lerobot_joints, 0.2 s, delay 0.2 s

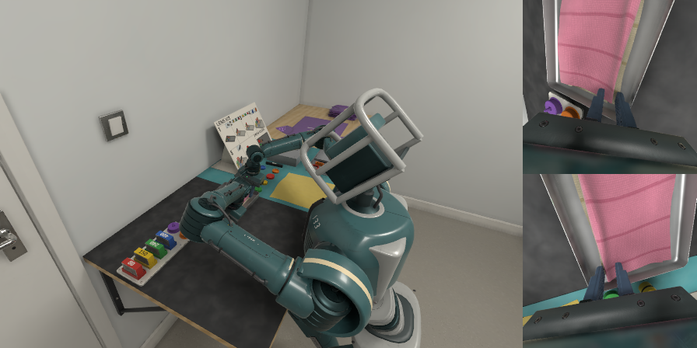R joints 109 51 -114 99 93 -73 -44, 508 -265 29, 16 0 -99, 99 0 16, 20. L joints 108 3 -112 90 83 -68 0, 501 -51 26, 41 0 -91, -91 0 -41, 20. Torso joints 250. Base. Camera 21 581 716, 38 -77 -51, -89 -46 2
{"right_j1.pos": 109.0, "right_j2.pos": 51.0, "right_j3.pos": -114.0, "right_j4.pos": 99.2, "right_j5.pos": 93.4, "right_j6.pos": -73.0, "right_j7.pos": -43.6, "right_grip.pos": 19, "left_j1.pos": 107.6, "left_j2.pos": 2.8, "left_j3.pos": -111.9, "left_j4.pos": 89.9, "left_j5.pos": 82.6, "left_j6.pos": -68.0, "left_j7.pos": -0.1, "left_grip.pos": 19, "t1.pos": 249.9, "forward.pos": 0.0, "left.pos": 0.0, "turn_left.pos": 0.0}

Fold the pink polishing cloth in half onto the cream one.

{"right_j1.pos": 111.1, "right_j2.pos": 51.4, "right_j3.pos": -113.4, "right_j4.pos": 99.6, "right_j5.pos": 94.9, "right_j6.pos": -75.1, "right_j7.pos": -44.0, "right_grip.pos": 19, "left_j1.pos": 109.6, "left_j2.pos": 3.5, "left_j3.pos": -110.8, "left_j4.pos": 91.0, "left_j5.pos": 84.3, "left_j6.pos": -69.2, "left_j7.pos": -0.4, "left_grip.pos": 19, "t1.pos": 250.1, "forward.pos": 0.1, "left.pos": -0.2, "turn_left.pos": 0.0}
